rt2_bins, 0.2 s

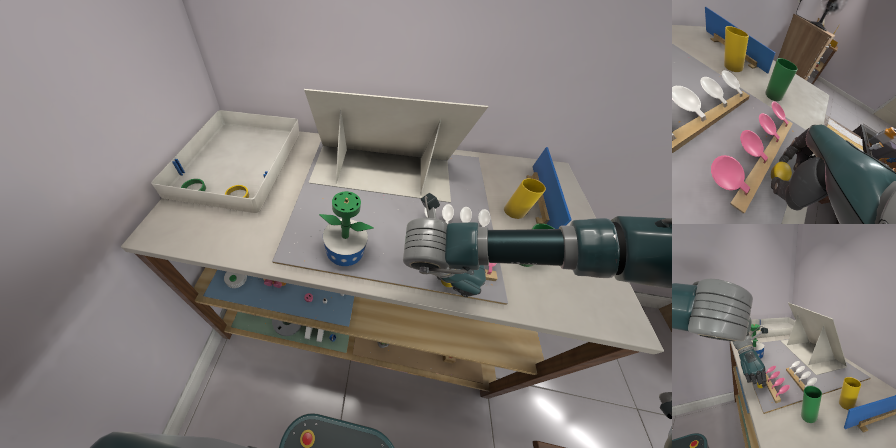R 469 -175 27, 20 2 -98, 11 -99 0, 10, tips 15 29 124, 15 65 125, 6 44 69, -9 40 61, -20 39 55. Base. Camera 128 13 578, 62 13 -78, 21 -98 0

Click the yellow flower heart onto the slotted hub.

0 128 128 128 128 128 128 255 128 128 128 128 127 127 128 128 126 128 128 127 127 127 127 128 128 128
